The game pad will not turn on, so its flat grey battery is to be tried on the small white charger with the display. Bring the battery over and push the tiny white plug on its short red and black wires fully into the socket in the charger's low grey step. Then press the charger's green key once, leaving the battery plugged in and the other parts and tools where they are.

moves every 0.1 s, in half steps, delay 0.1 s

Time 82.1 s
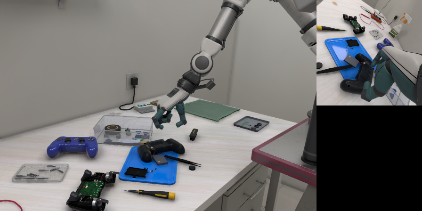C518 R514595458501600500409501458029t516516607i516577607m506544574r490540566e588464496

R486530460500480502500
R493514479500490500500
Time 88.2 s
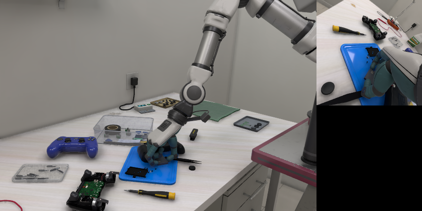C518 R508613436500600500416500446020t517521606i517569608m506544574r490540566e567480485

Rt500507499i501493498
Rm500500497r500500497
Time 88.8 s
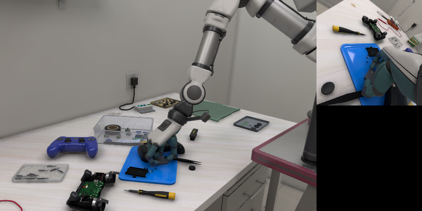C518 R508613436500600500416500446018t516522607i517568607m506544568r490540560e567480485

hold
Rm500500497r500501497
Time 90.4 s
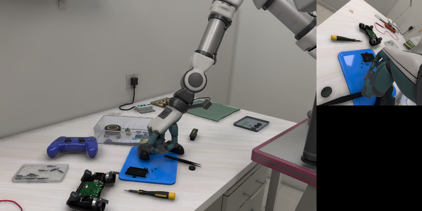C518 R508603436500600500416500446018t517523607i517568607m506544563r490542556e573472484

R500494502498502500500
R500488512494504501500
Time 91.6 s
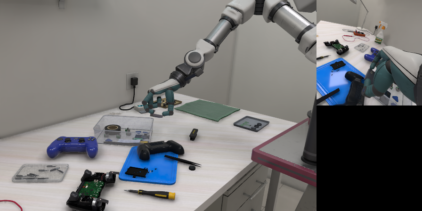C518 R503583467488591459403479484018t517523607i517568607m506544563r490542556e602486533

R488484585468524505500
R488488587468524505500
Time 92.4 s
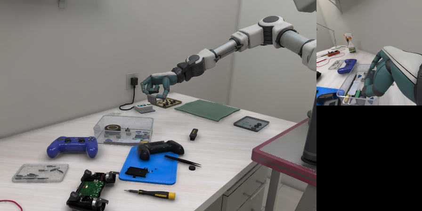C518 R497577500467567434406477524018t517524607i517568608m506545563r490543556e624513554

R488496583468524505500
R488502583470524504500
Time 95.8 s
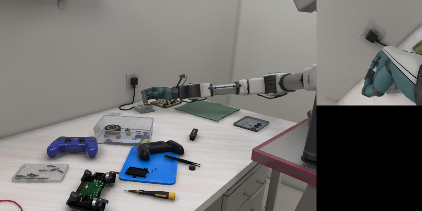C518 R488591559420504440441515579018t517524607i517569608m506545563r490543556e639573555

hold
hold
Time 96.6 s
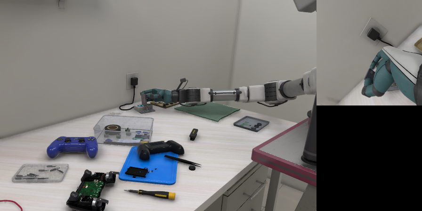C518 R487593556419501441441509580018t517524607i517569608m506545563r490543556e639582552

R497502496
R497502496
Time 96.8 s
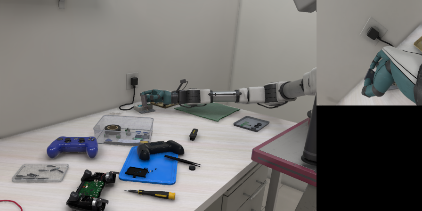C518 R487594555419501441441509580018t517524607i517569608m506545563r490543556e639584551

R500500498502500500500
R502500498502500498500
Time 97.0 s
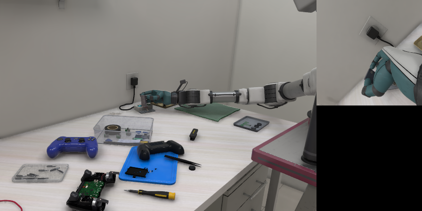C518 R487594555419501441441509580018t517524607i517569608m506545563r490543556e639584551

R502498498503500495500
R500496498503500495500
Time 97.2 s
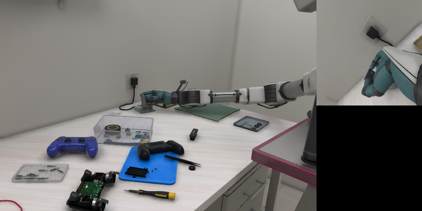C518 R487594555419503441441509581018t517524607i517569608m506545563r490543556e639583552

R498498498499500494500
R495500497497500490500
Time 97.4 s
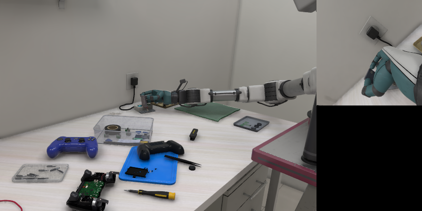C518 R487594555419504441442509581018t517524607i517569608m506545563r490543556e639582552

R496498499492500489500
R496498503488500490500
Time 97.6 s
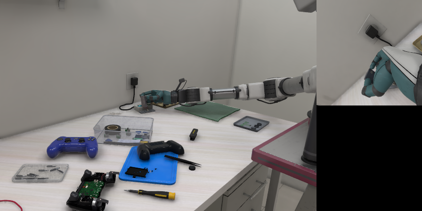C518 R486595555420506441442514580018t517524607i517569608m506545563r490543556e638576554

R495498505487500492500
R495498505491498493500
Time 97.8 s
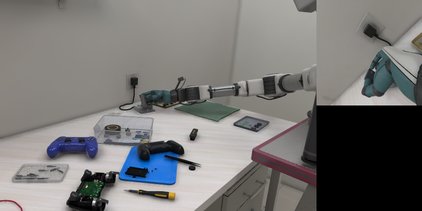C518 R486595556420505441443520579018t517524607i517569608m506545563r490543556e637572555

R496498503499500496500
R500496498508500499500
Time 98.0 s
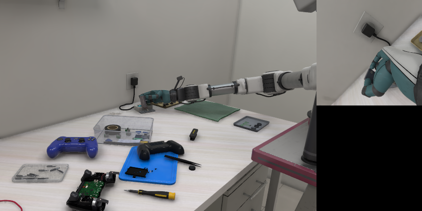C518 R486595557420506440443522579018t517524607i517569608m506545563r490543556e636570556

R501498494512500502500
R501498494515500504500
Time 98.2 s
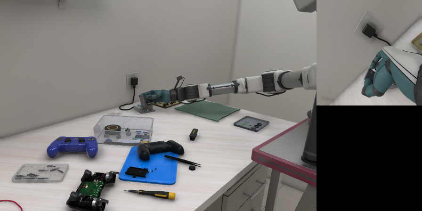C518 R486595556420508440443519580018t517524607i517569608m506545563r490543556e636570556

hold
hold
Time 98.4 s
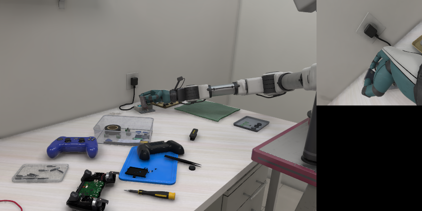C518 R486595556420510441442514580018t517524607i517569608m506545563r490543556e637573555

hold
R500496498
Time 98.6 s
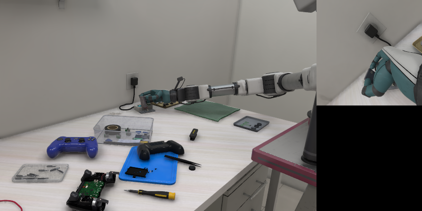C518 R486595556420510441442514580018t517524607i517569608m506545563r490543556e637573555

R499496496502500500500
R497498490509492493500
R494498485516484484500
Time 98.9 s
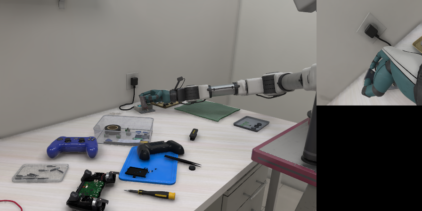C518 R486595556420510441442514580018t517524607i517569608m506545563r490543556e636570556

R493498483521480479500
R495500482523478478500
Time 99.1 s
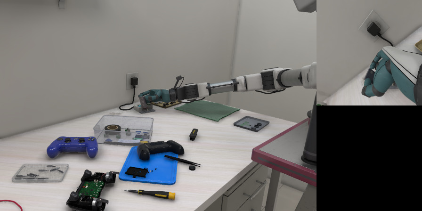C518 R485596554425519436438513577018t517524607i517569608m506545563r490543556e633559558

R497500482523478480500
R499500482523478480500
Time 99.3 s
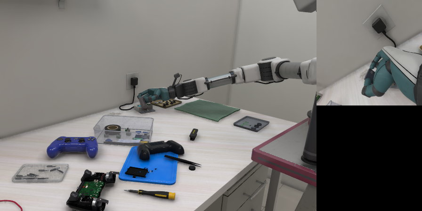C518 R485597552432530433433511573018t517524607i517569608m506545563r490543556e629549558

R499502480523478480500
R501502482526478482500
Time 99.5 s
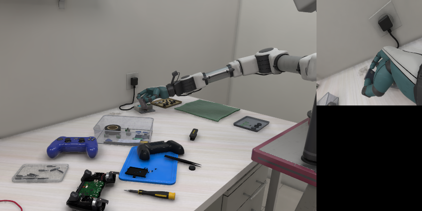C518 R485598551439540431428510569018t517524607i517569608m506545563r490543556e624540558

R502504484526478482500
R504504483526478484500
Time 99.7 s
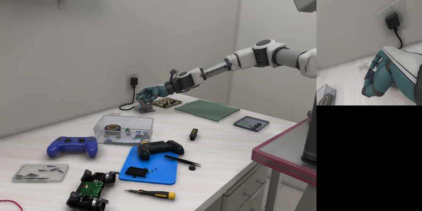C518 R486599549448549430424509564018t517524607i517569608m506545563r490543556e620533556

R505504481526478484500
R508506483528478486500t500504498
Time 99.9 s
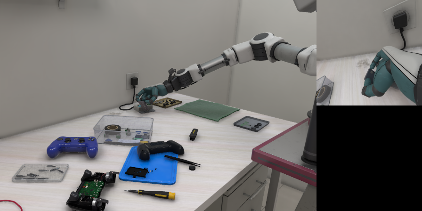C518 R486600547456558431419508559018t517524607i517569608m506545563r490543556e617527555

R506506485528478486500
R508506487529478488500
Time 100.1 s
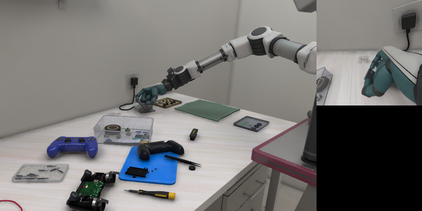C518 R487601546462564434416507554018t517524607i517569608m506545563r490543556e615524554

R508506487527480488500
R510508486529478488500
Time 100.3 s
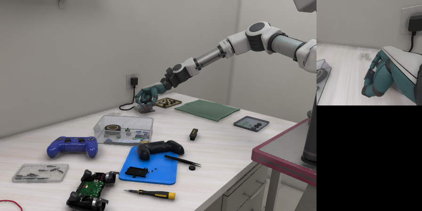C518 R489602545472574439412505547018t517524607i517568608m506545563r490543556e610517550

R508510489531480489500
R508510487531482489500
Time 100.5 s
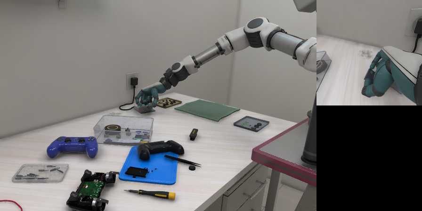C518 R489603545478579443409505542018t517524607i517568608m506545563r490543556e608515549

R504510487533486491500
R503510492533490491500
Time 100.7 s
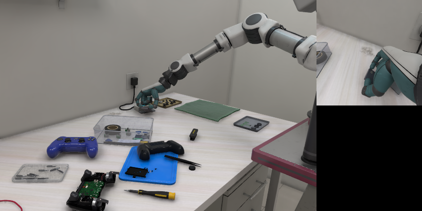C518 R491605544484586451407504536018t517524607i517568608m506545563r490543556e605511546

R503514490535492491500
R501514490537494491500
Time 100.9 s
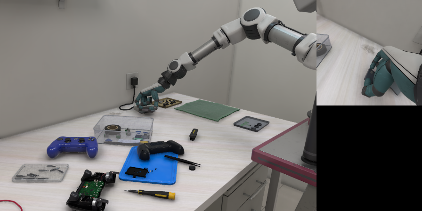C518 R491607543489592463406502533018t517524607i517568608m506545563r490543556e599503540

R501514490537494491500
R501514494535496491500
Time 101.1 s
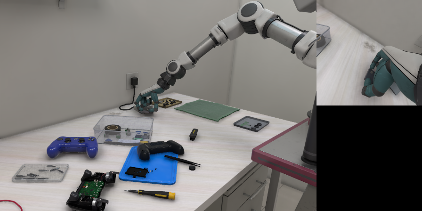C518 R491609543492596472405501531018t517524607i517568608m506545563r490543556e596500537

R501516494535496491500
R499514494535498491500
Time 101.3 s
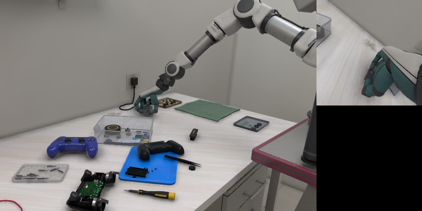C518 R492611543496599487404500529018t517524607i517568608m506545563r490543556e586493526

R499506496523498495500
hold
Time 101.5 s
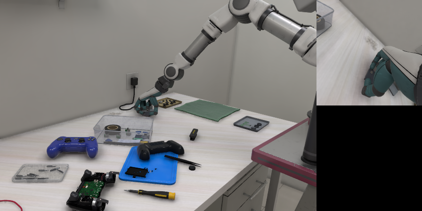C518 R492613543499600496404500529018t517524607i517568608m506545563r490543556e582491521

R502500502
hold
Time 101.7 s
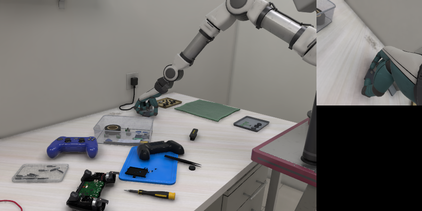C518 R492613543499600500404500528018t517524607i517568608m506545563r490543556e580490517

Rt500503499i501494498
Rt500501499i500498499
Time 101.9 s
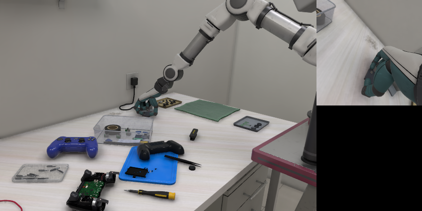C518 R491613543500600500404500528018t517524607i517568608m506545563r490543556e580490517

Rt500499500i500501500
R502500498t500496500i500503500
Rt499494500i500506500
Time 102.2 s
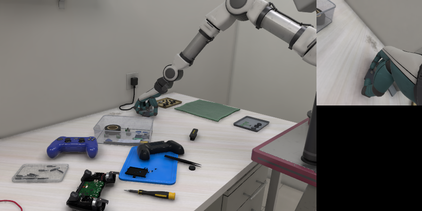C518 R491613543500600500404500528018t517523607i517569608m506545563r490543556e580490517

Ri499509500m500499505r500498504
R500496498i499506500m500500506r500499505
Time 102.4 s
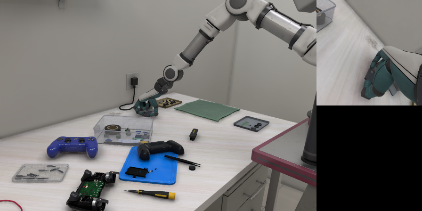C518 R492613543500600500404500528025t517519607i517573608m506545563r490543556e579490517

Ri499502500m500500506r500499505
Rm500500506r500499506
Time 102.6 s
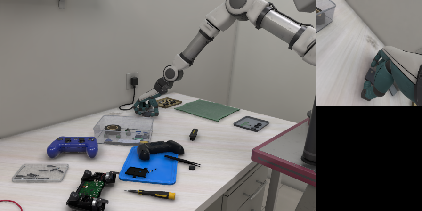C518 R491613543500600500404500528028t516517607i516577608m506544568r490542561e579490517

Rm500499505
Rm500499504r500499504
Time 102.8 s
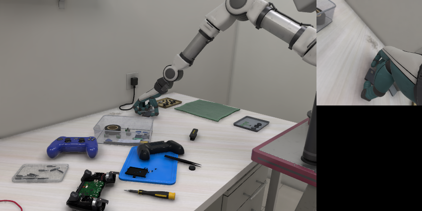C518 R491613543500600500404500528028t516517607i516576608m506544572r490541564e579490517

hold
hold
R500490498
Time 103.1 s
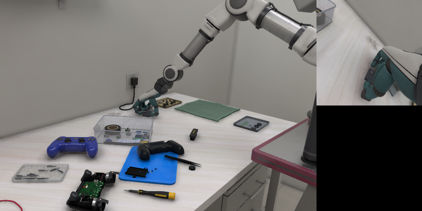C518 R491613543500600500404500528027t516517607i516576608m506543574r490540566e579490517

R500484498
R502472500
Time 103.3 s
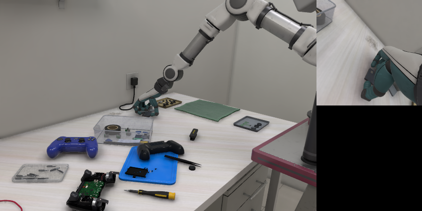C518 R491613543500600500404500528027t516517607i516576608m506543574r490540566e580490517

R503464504
R506458513499502496500
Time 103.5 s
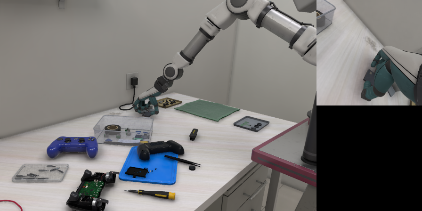C518 R492609543500600500404500528027t516517607i516576608m506543574r490540566e581487517

R512458525499504494500
R518460540497506490500
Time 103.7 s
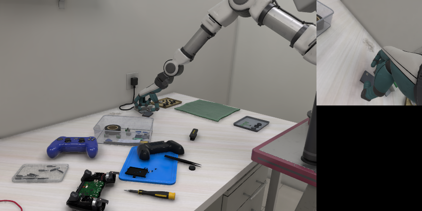C518 R492607544501600500404501529027t516517607i516576608m506543574r490540566e582486517

R522466553496506488500
R525472559496508486500
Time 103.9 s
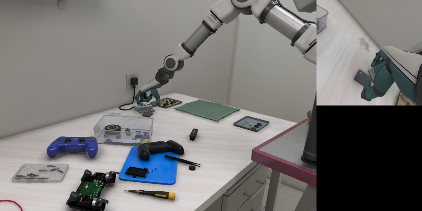C518 R494602550505600498405505531027t516517607i516576608m506543574r490540566e585485518

R522476555496506488500
R518480542497504490500
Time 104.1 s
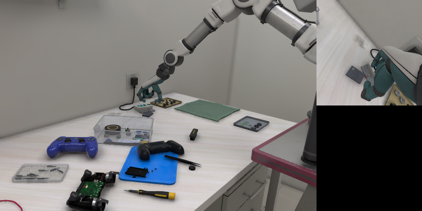C518 R497599556509600497406510534027t516517607i516576608m506543574r490540566e586485520

R512486529497504494500
R505492509
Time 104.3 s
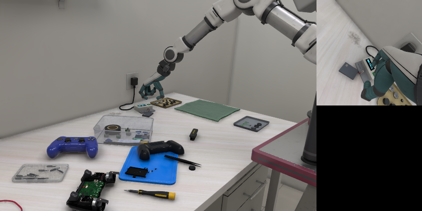C518 R499598560512599495407513534027t516517607i516576608m506543574r490540566e587485521

R503496504
hold
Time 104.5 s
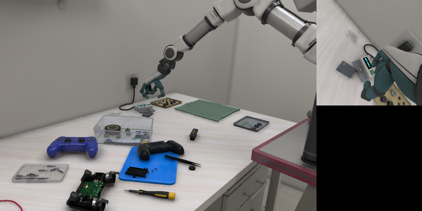C518 R499597561512599495407514535027t516517607i516576608m506543574r490540566e588485521

hold
hold
